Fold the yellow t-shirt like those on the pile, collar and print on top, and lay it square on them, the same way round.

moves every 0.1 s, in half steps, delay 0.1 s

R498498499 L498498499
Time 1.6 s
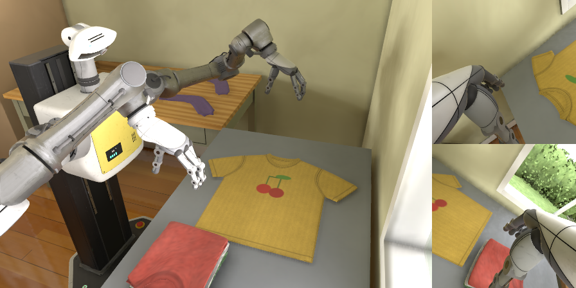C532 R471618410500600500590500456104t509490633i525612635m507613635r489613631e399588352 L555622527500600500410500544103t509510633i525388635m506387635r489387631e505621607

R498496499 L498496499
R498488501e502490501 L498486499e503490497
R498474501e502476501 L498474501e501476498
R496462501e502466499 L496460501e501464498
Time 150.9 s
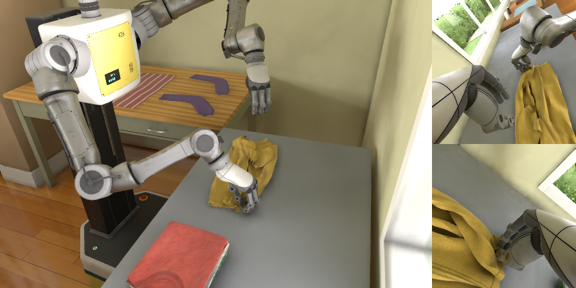C532 R512671439500600500590500456000t518545632i524561634m507563634r489559631e405646444 L527622502500600500485500599032t515474634i525426635m507425635r489425631e515535608

R509466492t500506498
R513468491t500506498r500499500
R516474490t500506498m500498499
R521478487t500507498i499495498
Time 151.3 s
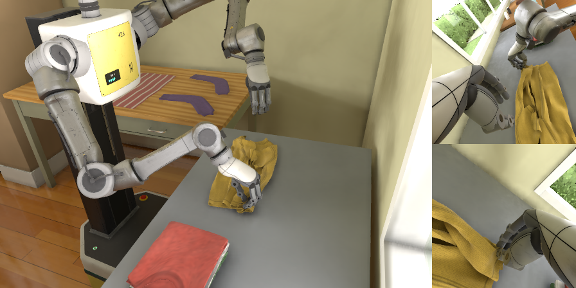C532 R514665438500600500590500456000t518545632i525560635m507562634r489559631e407644442 L527622502500600500485500599032t515474634i525426635m507425635r489425631e515535608

R526480485t500507498e528476490
R530486484t500507498
R530488484t500507498m500497500r500499500
R522494490t500507498i499494498
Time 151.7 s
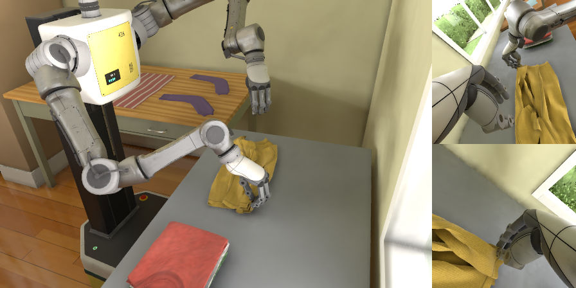C532 R520662434500600500590500456000t518546632i524561635m507562634r489559631e413640441 L527622502500600500485500599032t515474634i525426635m507425635r489425631e515535608

R510496495t500507497
R502498499t500507497i499493498m499497499r499499500
Rt500508497
Rt500508497r500499500
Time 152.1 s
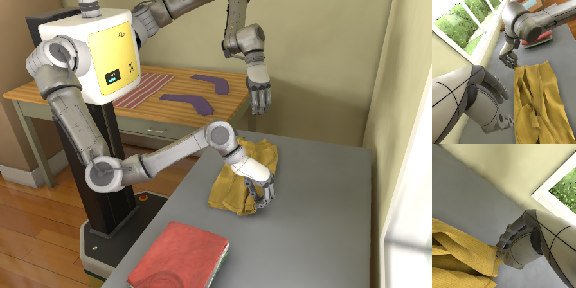C532 R523661433500600500590500456000t518546632i524560635m506561635r489557631e415638440 L527622502500600500485500599032t515474634i525426635m507425635r489425631e515535608

Rt500508497
R500498500t500508497m500497499
R502496499t500508497 L497500497
R505496497501498498500t500508497 L494502492
R513494491499496498500t500508497 L489506482
R521494485499494498500t500508497 L483510472500498500500t500499500
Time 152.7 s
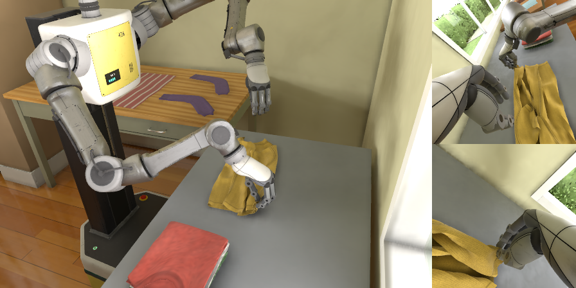C532 R523661432500600500590500457000t518546632i524560635m506560635r489557631e416638440 L527623501500600500485500599032t515474634i525426635m507425635r489425631e515536607

R528492483499492498500t500508497 L479516460500496500500e509520457
R530492484499492496500t500508497 L475522451500496500500m500501500
R531492482497492495500t500508497 L473526444500496500500
R531492482497492495500t500508497 L472528441498494499500i500501500r500501500
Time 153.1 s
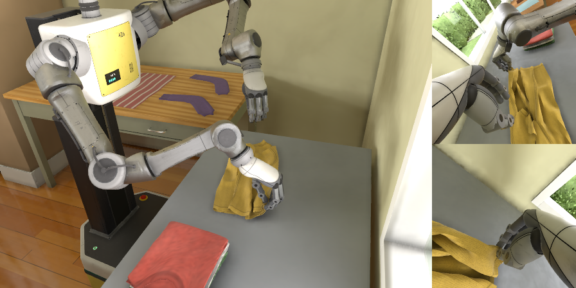C532 R528660429502600500592498461000t518546632i524560635m506560635r489557631e419634439 L524625495500600500483500599031t515473634i525426635m507425635r489425631e517539600

R531490482497492495500t500508497 L473528444498492499500
R530492484499492496500t500508497 L474528446498490499500t500499500
R530490484499492496500t500508497 L473530444498490499500
R530492484499492496500t500508497 L473532446500490500500e500542439
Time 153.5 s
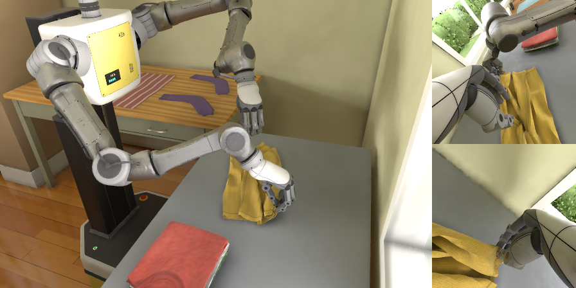C532 R536659425505600498594495467000t518546632i524560635m506560635r489557631e423630439 L518632481500600500477500597030t515473634i525427635m506426635r489426631e519548589

R528492483497494495500t500508497 L474532446500490500500m500501500e496538438
R523494486497494495500t500508497 L476534447498490499500e493540439
R514492494t500508497 L476534447498490499500i500501500r500501500e491548439
R507494498t500508497 L476534449499488498500
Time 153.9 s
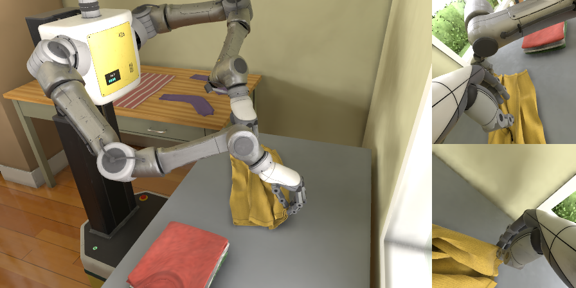C532 R542658421507600498596492472000t518546632i524560635m506560635r489557631e428626438 L513639470499600500470500596029t515472634i525427635m506427635r489426631e518556577

Rt500508497 L476536449499486498500t500499500
Rt500508497 L478538449498486499500
Rt500508497 L481538452500484500500i500501500m500501500r500501500
Rt500508497 L482538457500484500500
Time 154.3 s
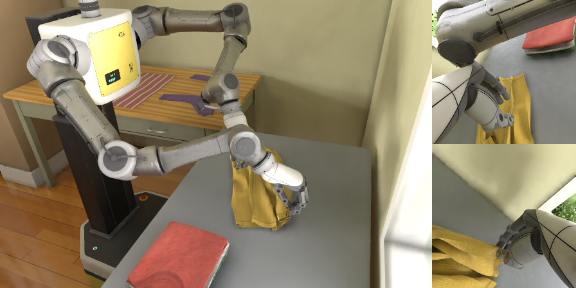C532 R543657420508600498596492472000t518546632i524560635m506560635r489557631e428626438 L508647459500600500462500592028t515471634i525427635m506427635r489427631e515566565

Rt500508497 L485530466498486499500
Rt500508497 L489520476498490499500e485526468
Rt500508497 L493510488499494498500e489512480
Rt500508497 L495504494
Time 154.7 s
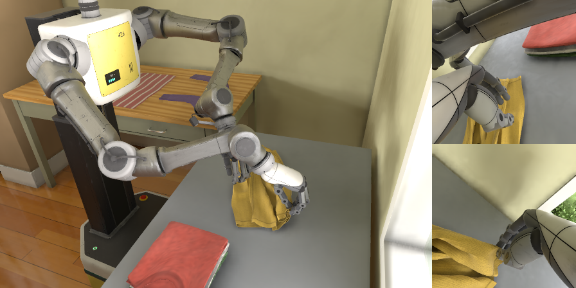C532 R543658420508600498596491472000t518546632i524560635m506560635r489557631e428626438 L505654451499600500453499588026t515471634i525428635m506428635r489428631e511573557

Rt500508497
Rt500508497 L499500504
Rt500508497
Rt500508497
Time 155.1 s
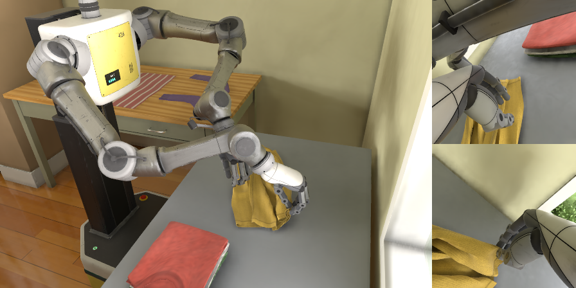C532 R543657420508600498596491472000t518546632i524560635m506560635r489557631e428626438 L505655450500600500452500588026t515471634i525428635m506428635r489428631e510574555

Rt500508497
Rt500508497
R499496504t500508497 L501496504
Rt500508497
Rt500508497
Rt500508497
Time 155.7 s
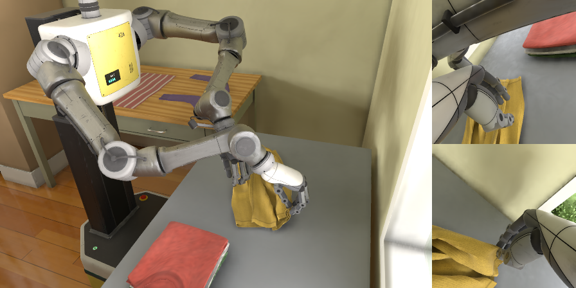C532 R543657420508600498596491472000t518546632i524560635m506560635r489557631e428626438 L505655450500600500452500588026t515471634i525428635m506428635r489428631e510574556

Rt500508497
Rt500508497 Lt500499500
Rt500508497 L500500500
Rt500508497 L501504496t500499500
Rt500508497 L506512487t500497499i500501500m500501500r500501500
Rt500508497 L508522480t500499500i501500500m500501500r499500500
Rt500508497 L509528476t500499500i501500500m500501500r500502500
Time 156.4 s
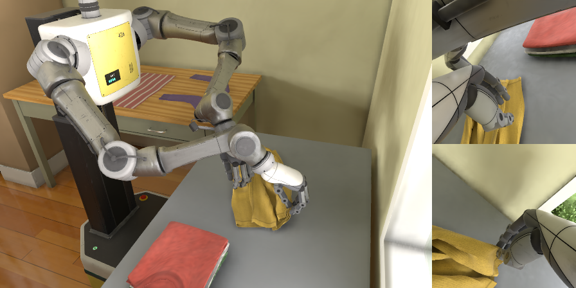C532 R543657421508600498596491472000t518546632i524560635m506560635r489557631e428626438 L506656449500600500452500588025t515470634i525429635m506428635r489428631e510575554

Rt500508497 L508530480t500495499i500503500
Rt500508497 L507532485t500499500i499500500r501500500
Rt500508497 L505534491t500499500i499501500r500501500
Rt500508497 L502536494t500502500m500501500e486528485
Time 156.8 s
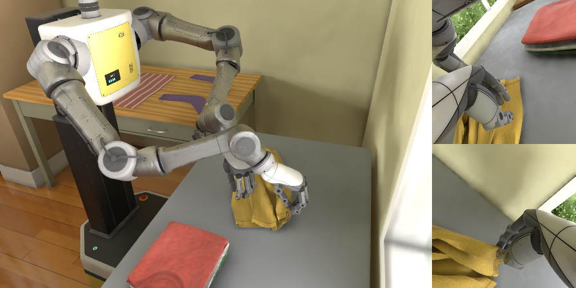C532 R543657420508600498596491472000t518546632i524560635m506560635r489557631e428626438 L508664444500600500452500588021t516467634i525430635m506429635r489429631e506580550

Rt500508497 L501536496t500501500
Rt500508497 L501528498
Rt500508497 L499520502
Rt500508497 L499510504
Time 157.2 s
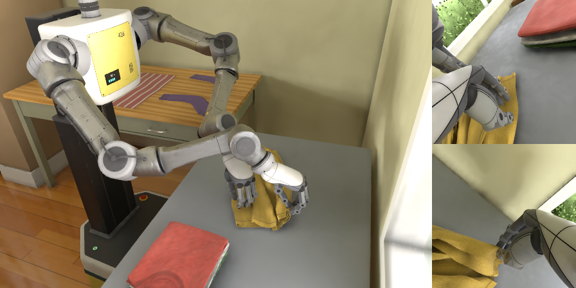C532 R543657420508600498596491472000t518546632i524560635m506560635r489557631e428626439 L508671442500600500452500588021t516468634i524430635m506430635r489430631e504586548

Rt500508497
R499498502500498500500t500508497 Li501500500
R502498501t500508497
R507498498499498498500t500508497
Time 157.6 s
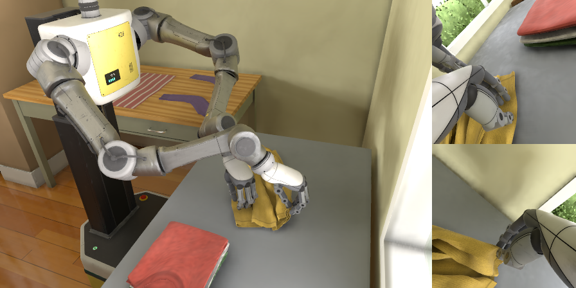C532 R543658420508600498596492473000t518546632i524560635m506560635r489557631e428626438 L508671442500600500452500588021t516468634i525430635m506430635r489430631e504587548

R514500496t500508497 Lt500501500
R519500491499498496500t500508497
R522500488499498496500t500508497 Lt500501501
R522502488499496496500t500508497
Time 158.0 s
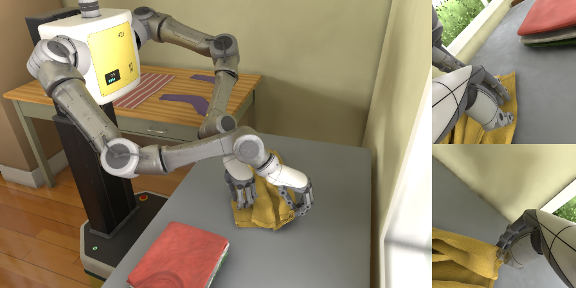C532 R547658419510599497596489474000t518546632i524560635m506560635r489557631e430624439 L508671442501600500452500588021t516468634i525430635m506430635r489430631e504587548

R522502490499496496500t500508497 Li500500501
R522500490497498495500t500508497
R522502490499498496500t500508497
R524500489499496496500t500508497 Lm500500501
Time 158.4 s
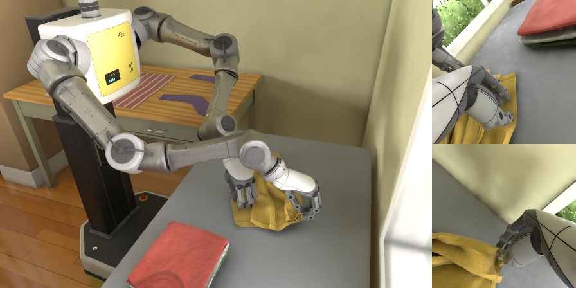C532 R551659416513599497596487476000t518546632i524560635m506560635r489557631e434621440 L508671442501600500452500588021t515468635i525431636m506430635r489430631e504587548

R524500489497496495500t500508497 Li499500500
R522500490497498495500t500508497 Lt500502500
R517500491499498496500t500509497 Li500500499m500501500
R512498493499498496500t500509497i499494498
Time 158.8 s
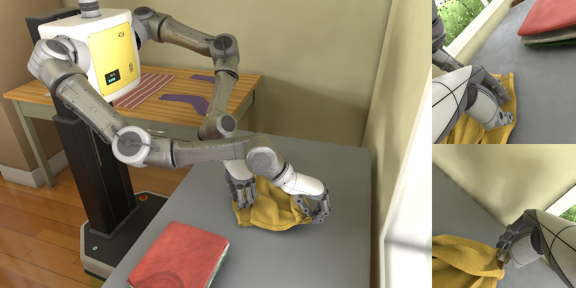C532 R556660413516599497596484479000t518545632i524560635m506560635r489557631e438617442 L508671442501600500452501588022t515469635i524430636m506430636r489430631e504587548

R509496497t500509497
Rt500509497r500499500 L497500503t500499500
Rt500509497i499493498
Rt500509497 Lm500501499
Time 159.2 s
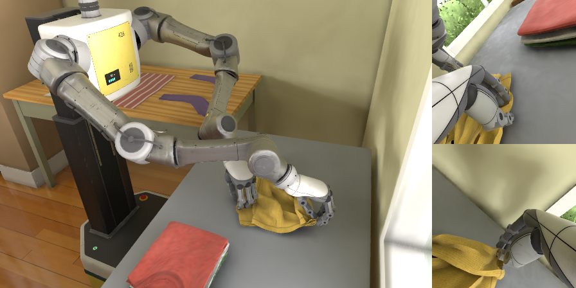C532 R558660412517598497596483480000t518545633i525559635m506560635r489556631e441615443 L508671442501600500452501588023t515469635i525430635m506430636r489430631e504587548

Rt500509497 Li500501500
Rt501510496m500496498
R497498503t501510496i499493497
Rt501510496
Rt501510497m500497499
Rt501510497
Rt501510497
Rt501510496r500499500 L498500506m501500500 B500499500
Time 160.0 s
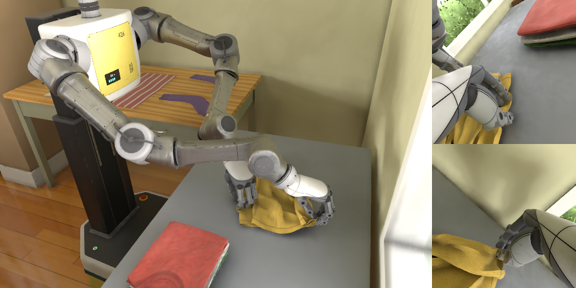C532 R558660412517598497596483480000t518545633i525559635m506560635r489556631e440615443 L508671442501600500452500588022t515469635i525431635m506431635r489430631e504587548

Rt501510496m500496498 L501500511 B500497500
Rt501510496 L504500516 B501493500
Rt501510496 L506500521 B501490500
Rt501510496 L506500523 B501488500
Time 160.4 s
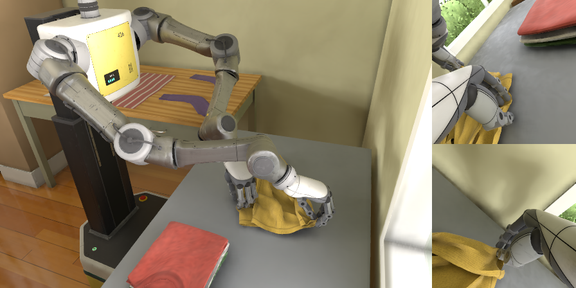C532 R558660410517598496596483480000t518545633i525559635m506560635r489555631e440615442 L508671443501600500452501588022t515469635i525431635m507431635r489430631e504587548

Rt501510496 L506500527m499500501 B501487500
Rt501510496 L507498531i500500501m499499501 B501485500
Rt501510496 L509500532 B501485500
Rt501510497 L510500530 B501485500
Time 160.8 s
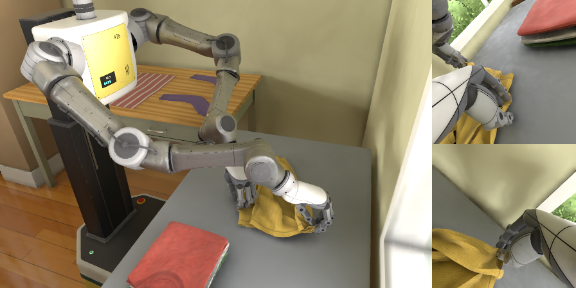C532 R556660405517598497596483480000t518545633i525559635m506560635r489555631e438615437 L508671443501600500452501588022t515469635i525430636m506430636r489430631e505587548

Rt501510497 L508500530e510494516 B501486500
Rt501510497 L506500527 B501487500
Rt501510496 L506500523i500500499m500501499 B501489500
Rt501510496 L505502518 B501492500
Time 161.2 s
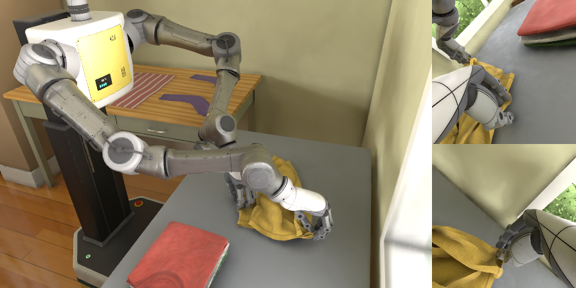C532 R554660400517598497596483480000t518546633i525559635m506560635r489555631e436615431 L508671442501600500452501588022t515469635i525430636m506429636r489430631e506586547

Rt501510496 L502500513 B501495500
Rt501510496 Lm500501500
Rt501510496
Rt501510496
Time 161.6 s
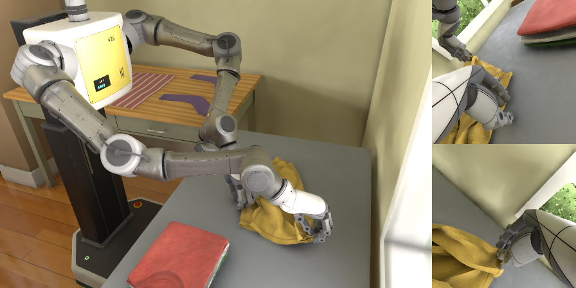C532 R553660398517598497596483479000t518546633i525559635m506559635r489555631e435615429 L508672442500600500452500588022t515469635i525430635m506430635r489430631e506586547

Rt501510497
Rt501510497
Rt501510497
Rt501510496
Rt501510496i498492497
Rt501510496
Rt501510496
Rt501510496 L499500504
R497496503500498500500t501510496 L499496502
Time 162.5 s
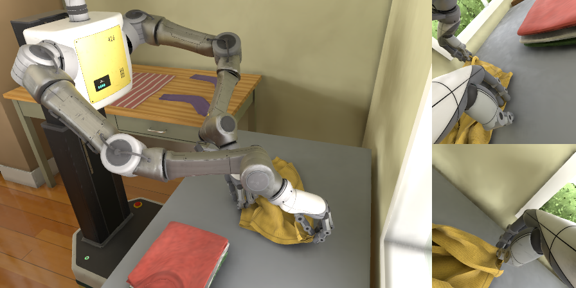C532 R553660398517598497596483479000t518546633i525559635m506559635r489555631e435615429 L508671442501600500452500588022t515469635i525430635m506430635r489430631e506586547

R495496503500496500500t501510496 L499494502
R494494500500490500500t501510496 L498490501i500499500r500499500
R492492500499482502500t501510496 L498482501m501500500
R492488500499476502500t501510496 L499472502500498500500t500501499m500498500r500498500
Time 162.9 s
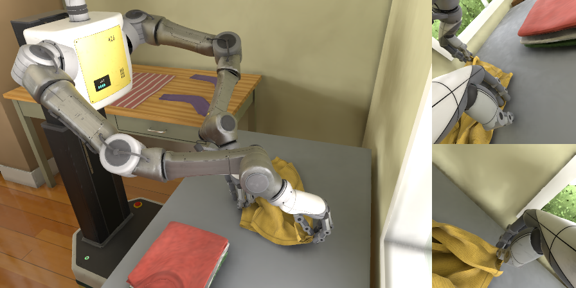C532 R552660398517599497597483484000t518546633i525559635m506559635r489555631e435615428 L508670442500600500452500588022t515469635i525430635m506431635r489430631e506585547

R490486499499472502500t501510496 L500466500500494500500i500499500
R490488499499472502500t501510496 L502468501500492500500t500502500i500499500
R490488499499472502500t501510496 L501472498500492500500
R490488499501472502500t501510497 L502478494500490500500i500499500m500499500r500499500
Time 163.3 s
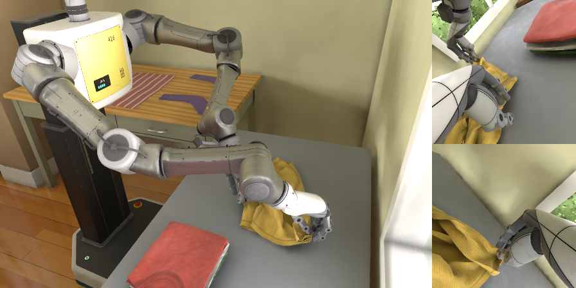C532 R551658397516599500599484501000t518546633i525559635m506559635r489555631e436610425 L508665442500600500449500586024t515470634i525429635m506429635r489428631e507581547

R488488498501472502500t501510497 L503480490500486500500
R489488501499476502500t501510497 L504484487500480500500
R491490503499484502500t501510496r500499500 L506484481500478500500e485498466
R492492506499492502500t501510496 L508486475500474500500e481500461
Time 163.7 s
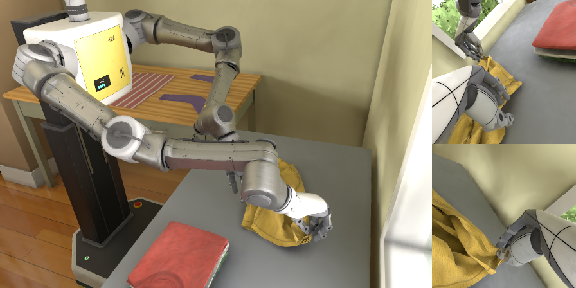C532 R550657396514599503597485522000t518546633i525560635m506559635r489555631e440601426 L509661439500600500439500579027t515471634i525428635m506428635r489427631e506580544

Rt501510496 L509486471499470498500e476504455
Rt501510496 L508490467499466498500t500501500e469510449
Rt501510496 L511490464501464498500
Rt501510496 L511492464500464500500
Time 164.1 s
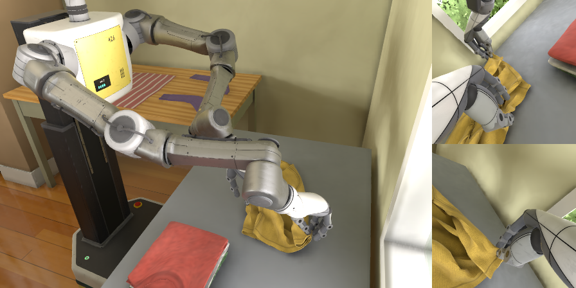C532 R550656396514599503596486524000t518546633i525559635m506559635r489554631e442598427 L511659432500600500423500564027t515471634i525428635m506428635r489427631e501580536

Rt501510496 L510494467500468500500
R492496506t501510496 L507496477499474498500
Rt501510496 L504496487499484498500
Rt501510496 L499498496501492498500
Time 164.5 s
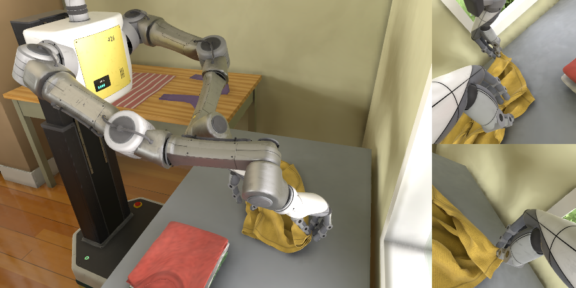C532 R550656396513599503596486523000t518546633i525559635m506559635r489554631e442599427 L513658426500600500411500546027t515472634i525428635m506428635r489427631e494582526

Rt501510496 L500498500
Rt501510496
Rt501510496 L499498504498500499500
Rt501510496 L499498504
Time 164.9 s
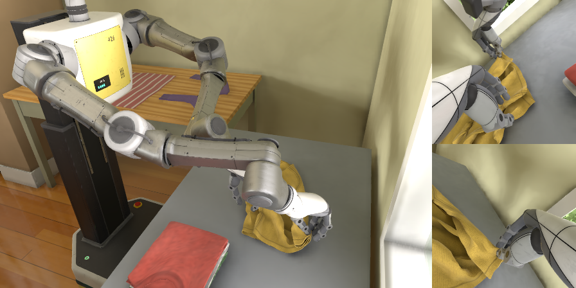C532 R550656396513599503596486523000t518546633i525559635m506559635r489554631e442599427 L514658425501600500410500544027t515472634i525428635m506428635r489427631e492583524

Rt501510496
Rt501510496
Rt501510496 Lt500499500
Rt501510496 L500498500500502500500
Rt501510496 L506498495500506500500t500498500i500501500m500502500r500502500
Rt501510496 L513500485500512500500t500496499m500501500
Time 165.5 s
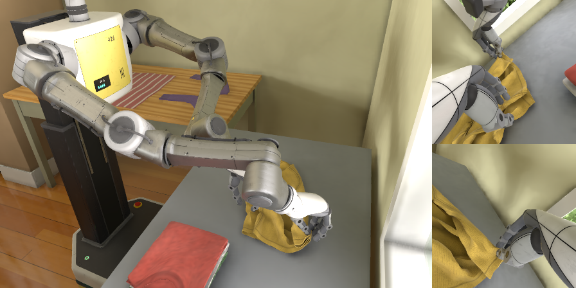C532 R550656396513599503596486523000t518546633i525559635m506559635r489554631e442599427 L514658425501600500410501545027t515471634i525428635m506428635r489427631e492583524

Rt501510496 L520502475500518500500t501492498i500503499m500502499r500503500
Rt501510496 L523506472500522500500t500499500i500502500m500502500
Rt501510496 L523510473498520499500t500499500i500501500m500501500
Rt501510496 L518514481498516499500t499503501i500498501
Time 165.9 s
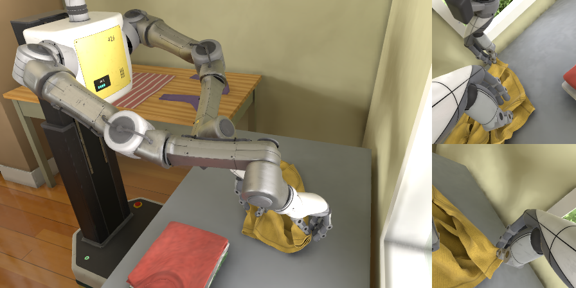C532 R550656396513599503596486523000t518546633i525559635m506559635r489554631e442599427 L517660420500600501416500555019t516465633i525430635m506430635r489430631e489585521

Rt501510496 L511518485498512499500i500499500
Rt501510496 L507520492t500496499i500502499m500502499
Rt501510496 L501524496t500500501i500501500m500501500
Rt501510496 L500528500t500498500
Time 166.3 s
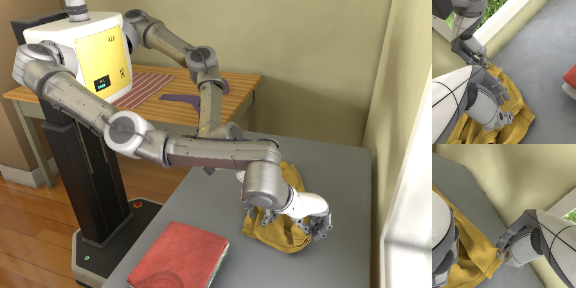C532 R550656396513599503596486523000t518546633i525559635m506559635r489554631e442599427 L520664416500600500421500562021t516467634i525430635m506430635r489430631e484589518

Rt501510496 L499532502t500495499i500502500m500501500
Rt501510496 L499524504t500501500i500501500m500500501
Rt501510496 L497514503
Rt501510496 Lm500499500
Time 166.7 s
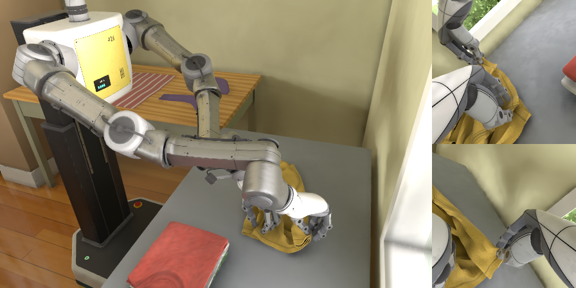C532 R550656396513599503596486523000t518546633i525559635m506559635r489554631e442599427 L521670415500600500421500562015t516464634i525432635m506432635r489430631e480594515

Rt501510496
Rt501510496
Rt501510496
Rt501510496
Rt501510496
Rt501510496
Rt501510496 L496496507e495496494
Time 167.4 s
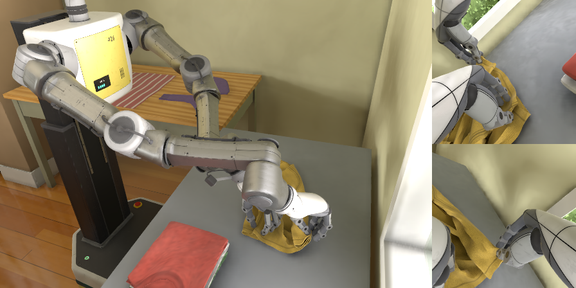C532 R550656396513599503596486523000t518546633i525559635m506559635r489554631e442599427 L521671415500600500421500562020t516467634i525431635m506431635r489430631e479595515

Rt501510496
Rt501510496
Rt501510496
Rt501510496
Rt501510496
Rt501510496 L498498506
Rt501510496 Lt500499500r500502500
Rt501510496 Lt501494499i500502500m500501500r500506500
Rt501510496 Lt501489497i499505499m500503499
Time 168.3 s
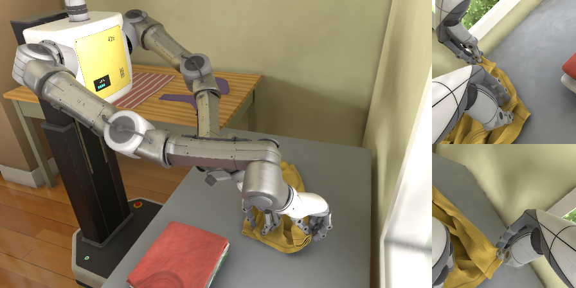C532 R550656396513599503596486523000t518546633i525559635m506559635r489554631e442599427 L521671415500600500421500562020t516467634i525431635m506431635r489431631e480594515

Rt501510496 Lt501486496i499507498m500504499
Rt501511496 Lt501489497i499506498m500504499r500502500
Rt501511496 Lt500494498i500504499
Rt501510496 Lt499497499r500502500
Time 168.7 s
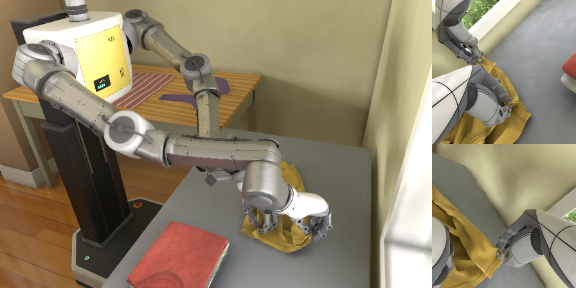C532 R550656396513599503596486523000t518546633i525559635m506559635r489554631e442599427 L521671415500600500421500562001t518454631i524438634m506435634r489436631e480594515

Rt501510496 Lt499497499i500503500m500502500
Rt501510496 Lt499496499i500503499r500502500
Rt501510496 Lt499496499
Rt501510496 Lt499495499i499504499m500502500r500502500
Rt501510496 Lt499496499
Rt501510496 Lt499496499i499505499
Rt501511496 Lt500495498i500506498m500501499r500502500
Rt501511496 Lt500494498
Rt501510496 Lt500494498m500501500
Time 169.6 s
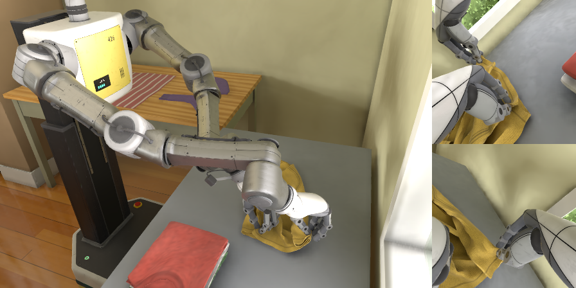C532 R550656396513599503596486523000t518546633i525559635m506559635r489554631e442599427 L521671415500600500421500562000t518453632i525438634m506439634r489441632e480594515

Rt501510496 Lt500494498
Rt501510496 Lt500494498
Rt501510496 L496496505t500494498m500501500
Rt501510496 L496494505t500494498
R493494508t501510496 L496486507t500494498
R494492513500502500500t501510496 L496476507t500494498r500501500
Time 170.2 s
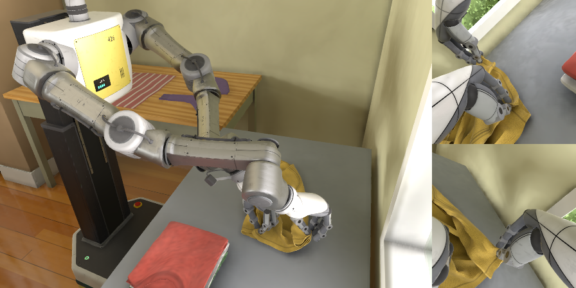C532 R550656396513599503596486523000t518546633i525559635m506559635r489554631e442599427 L521671415500600500421500562000t518452632i525438634m506439634r489441632e480593515

R493490517500504500500t501510496 L495466511t500494498
R492488519501506498500t501511496 L490460514t500494497i499507498m500502499
R492488519501508498500t501511496 L487456517500502500500t500494497
R496488522501508498500t501510496 L482456519t500494497
